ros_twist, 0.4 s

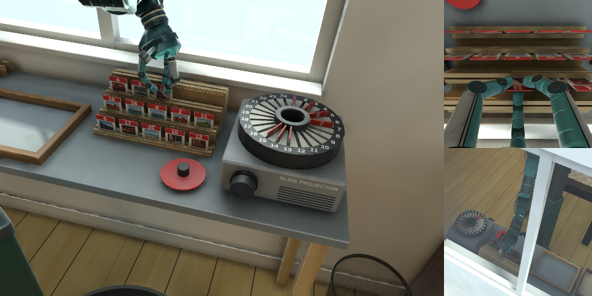R 403 237 121, 0 0 -100, -1 100 0, 21, tips 0 -19 153, 16 9 153, -16 9 153. Base. Camera -99 -412 591, 59 50 -63, 69 -72 7

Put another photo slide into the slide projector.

twist: {linear: {x: 0.001, y: 0.000, z: -0.005}, angular: {x: 0.00, y: 0.00, z: 0.00}}
gripper: {position: 0.018}
thumb: {thumb_x: 0.000, thumb_y: 0.007, thumb_z: 0.000}
index: {index_x: -0.007, index_y: -0.005, index_z: 0.000}
middle: {middle_x: 0.007, middle_y: -0.004, middle_z: 0.001}
cmd_vel: {linear: {x: 0.000, y: 0.000}, angular: {z: 0.000}}
